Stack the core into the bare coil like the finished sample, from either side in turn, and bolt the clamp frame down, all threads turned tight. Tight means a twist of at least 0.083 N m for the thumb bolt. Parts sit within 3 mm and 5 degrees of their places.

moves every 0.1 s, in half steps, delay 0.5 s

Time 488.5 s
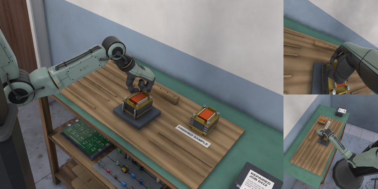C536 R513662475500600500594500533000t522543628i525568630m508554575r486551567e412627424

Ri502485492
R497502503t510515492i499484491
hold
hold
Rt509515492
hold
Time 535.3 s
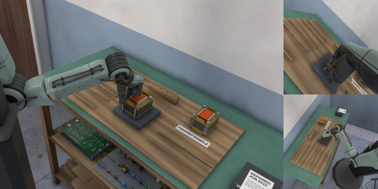C536 R500662461500600500547500588000t523544627i524569630m508552578r486550570e409628417

hold
hold
hold
Rt510512494
hold
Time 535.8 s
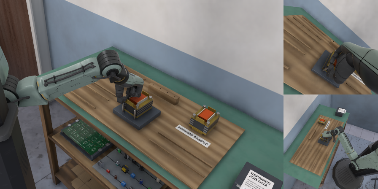C536 R500662461500600501563499578000t522544627i525569631m508554575r486552567e404629417

R501500498500500500500
Rt508512493
Rt508512493
hold
hold
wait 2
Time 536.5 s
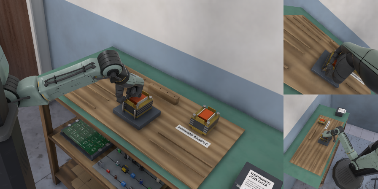C536 R501662460500600501562499578000t526543628i525568631m508554575r486552567e404629417

Rt504506497i501493496
Rt499500500i500499500
Rt499499500i500501500
hold
Rt499498500i500501499
Rt500498500i500501500
Rt501498500i500503500
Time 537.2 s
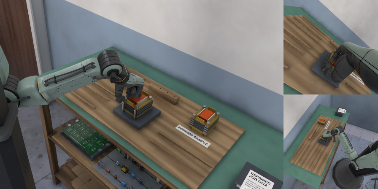C536 R500662460500600501562499578000t532543627i525568631m508554575r486552567e404629417

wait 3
Rt499500500
Ri499501500
hold
hold
R502500499500486500500
R502498501500470500500i500499500
R502498501500466500500
R501500502500466500500t498500501i500501500m500499503r500499503
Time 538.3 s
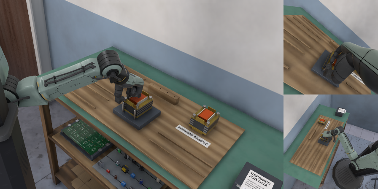C536 R500662460500600501563499578005t530540627i524573631m508554575r486552567e404629417

R498502501500466500500t496499501m500499507r500499506
R500502500500468500500t495499501m500501508r500499506
R500502500501480502500t495499501m500500507r500499506
Rm500500506r500498505
Rm500499505r500498505
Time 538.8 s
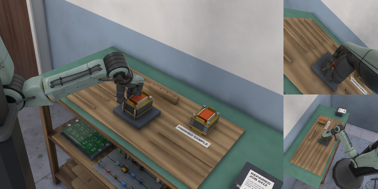C536 R501662461501600501545499589004t530540627i524573630m508554575r486552567e409628417

Rt498500500
Ri500498500m500500502r500499502
Ri501495500
Ri500495500
Ri500495500
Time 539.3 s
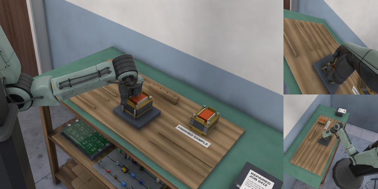C536 R501663461500600501527499596006t524539629i524574631m508553587r486549577e415627418

Rt500502499i500499499
R502500499t500508496i501495496m500500497r500501498
Rt501513494i502490494m500500496r500500496
Rt501516492i503486492
Rm500500496r500500497
Rt500513494i503486492m500500496r500500497
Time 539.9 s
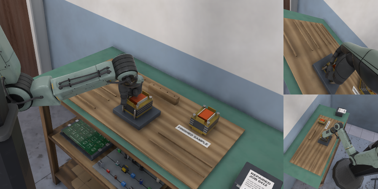C536 R500662461500600501527499596004t523538629i524570631m508553589r486548580e415627418

R500498500500502500500m500500496r500500497
R500498500498514501500i502485492m500500496r500501497
R498498499498528501500m500500496r500501497
R498500499500532500500
R497500497500532500500t500514493m500501497r500501497
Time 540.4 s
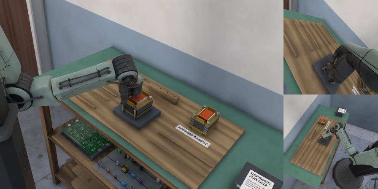C536 R501663461500600501527499596000t525543627i525569630m508553584r486548575e415627418

R497500497500534500500
R498500499500532500500
R499500498500520500500m500500499r500502498
hold
Rt504513493i495486491
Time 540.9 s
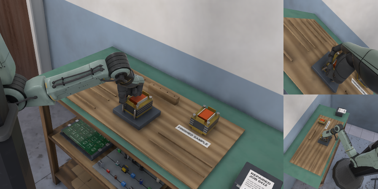C536 R501662461500600500547500588000t524544628i532567630m508553578r486549571e410628417

Rt504512494i494488492
Rt505510494i496488492
Rt506512493i502488493
Rt505514492i503487492
hold
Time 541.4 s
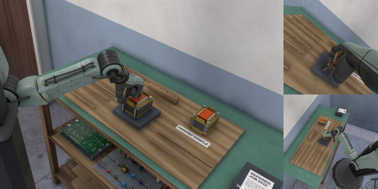C536 R500662460500600500563500578000t522544628i532567630m508554576r486552567e404629417

hold
hold
hold
Rt509513493
hold
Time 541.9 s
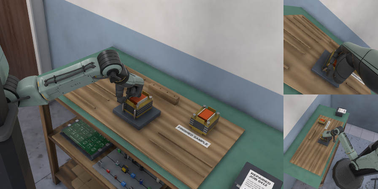C536 R500662460500600500563500578000t523543628i525568630m508554576r486552567e404629417

Rt509513493
Rt508513493
Rt508513493
hold
hold
hold
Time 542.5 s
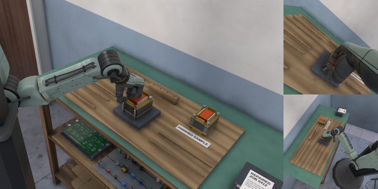C536 R501662460500600500563500578000t527543628i526568630m508554576r486552567e405629417

hold
Rt503507497i500493496
Rt499500500i500499500
Rt500499500i500501500
hold
Rt500498500i500501500
Rt500498500i500501500
Rt500497500i500503500
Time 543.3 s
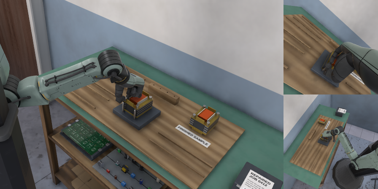C536 R501662460500600500563500578000t532543628i526569631m508554576r486552567e405629417

Rt500499500
hold
Rt496500501i499502500m500499505r500498504
Rt494499501i499501500m500499507r500497507
Rm500499507r500498507
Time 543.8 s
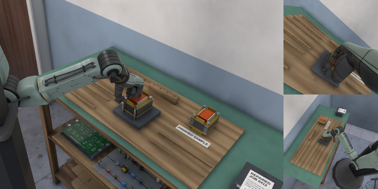C536 R500662460500600500563500578002t532541628i526571631m508554576r486552567e404629417

hold
hold
R499498502500482500500
R499498502500464500500i499500500
R499500502500460500500t499500500m500500502r500499502
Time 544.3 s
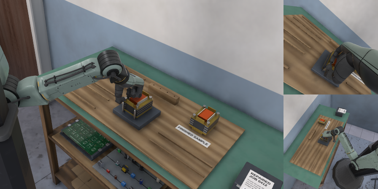C536 R500662460500600500563500578005t527539628i525574631m508553581r486549572e404629417

R501502502500464500500t498500500m500500504r500499503
R500502500500478500500t498500500m499500504r500499504
R500500500501492502500t498500500m499500503
Rm500500502
hold
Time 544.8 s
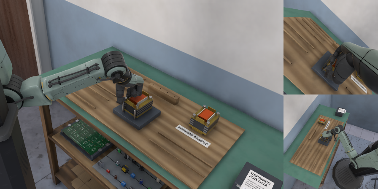C536 R500662461500600500548500588005t526539629i524574631m508552584r486549575e407629417

Rt499501500i500498500m500500501r500500501
Rt499504500i500495500
hold
Rt500499500i501495500
Rt500501498i501497498
Rt501507496i502492495m500500497r500500497
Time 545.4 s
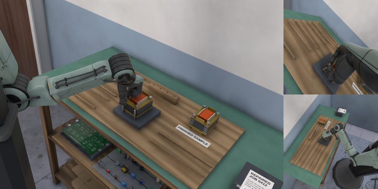C536 R500663461500600500535500594005t523539629i524574631m508552589r486548579e412628418

R499500498500502500500t501512494i502489493m500500496r500500496
R501498498500508500500t500506498i501494497
R501498498500512500500i501494497m500500496r500500496
R501498498499510498500t500506497i501492496m500500496
Rt501508496i502491495m500500496r500500497
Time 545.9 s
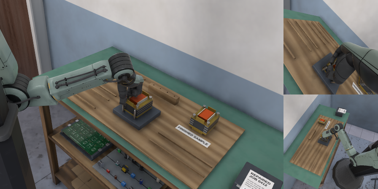C536 R500663461500600500536500593001t523541628i525570631m508552589r486548580e412628418

Rt501510495i502489494m500500496r500501497
Rt501511495i502488493m500500496r500501497
Rt501510495r500501497
Rt502512494i503487492m500501497r500501497
Ri503486492
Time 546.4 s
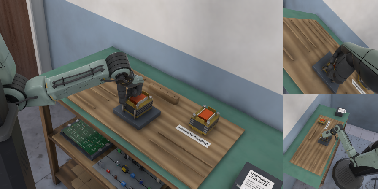C536 R500663461500600500542500591000t522543627i524569630m508552582r486548574e410628417

Rt502514494i503485492m500501498r500501498
Rt500512494i501486492m500501499r500502499
Rt501514493i501484491
hold
Rt509513494
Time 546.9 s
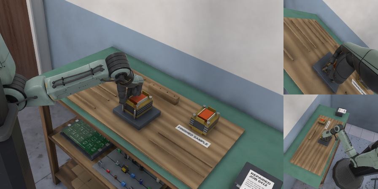C536 R500663461500600500542500591000t523543627i525569630m508553578r486550569e410628417

hold
Rt509513493
Rt508513493i503485491
Rt508513493
hold
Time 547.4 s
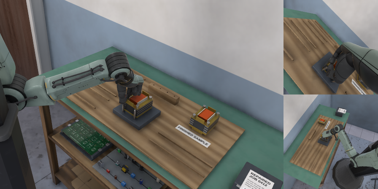C536 R500663461500600500542500591000t523544628i524569631m508554576r486552568e410628417

hold
hold
hold
hold
Rt504507497i499492496
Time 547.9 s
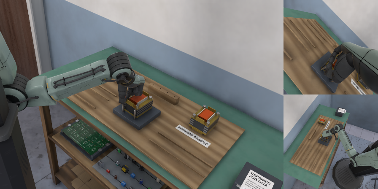C536 R502662460501600500542500591000t529543628i528568631m508554576r486552568e411628417

Rt499500500i500499500
Rt500499500i500501500
hold
Rt500499500i500501499
Rt500498500
Rt500496500i500503500
Rt501497500i501503500
Rt501499500
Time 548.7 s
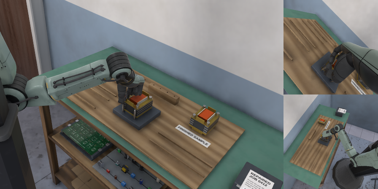C536 R501662461500600500542500591000t529542628i528569632m508554576r486552568e411628417

Rt497500501i498502500m500499506r500498505
R500500500500496500500t494500501i496501500m500498509r500497508
R498500501500488500500t494500500m500498509r500497508
R499500502500488500500t496500500i498500500m500500507r500499506
Ri498500500m500500505r500500504
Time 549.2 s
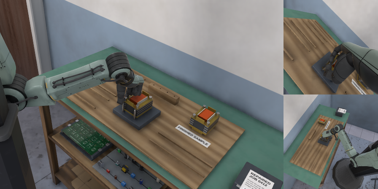C536 R500663461500600500542500591006t530539628i529573631m508554576r486552568e410628417

hold
Rt499500500m500500502r500500502
hold
Rt499503500i500496500
Rt500505500i501495500
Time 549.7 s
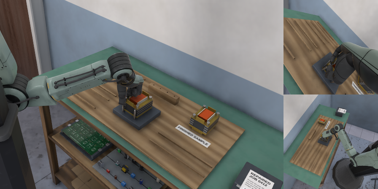C536 R500663461500600500536500593005t524539629i525574631m508552586r486549577e412628417

Ri501495500
Rt500498500i501494500
Rt500501498i501497498r500500499
Rt500508495i501492494m500500497r500500497
R499500498t501515492i502487491m500500496r500500496
Rt501510495i502490494
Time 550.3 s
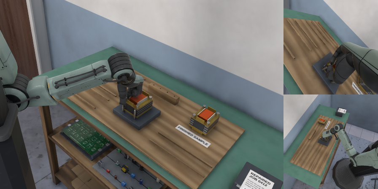C536 R500663461500600500536500593002t523540629i524571631m508552589r486549580e412628418

R499498498502502499500t500507497i501492496m500500496r500500497
R501498498500510500500t501508496i502491495m500500496r500500497
R501498498500512500500t501507497m500500496r500500497
R501498498t501508496m500500496r500501497
Rt500507497m500500496r500501497
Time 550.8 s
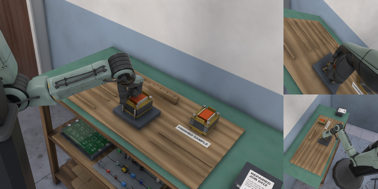C536 R500663461500600500536500593000t523543627i524569630m508552587r486549577e412628418

Rt500508496m500500496r500501497
Rt501510496i502489494m500501497r500501497
Rt501512494i502487492m500501498r500501497
Rt501513494i502486492m500501498r500501498
Rt501514493i503484491m500501499r500501499
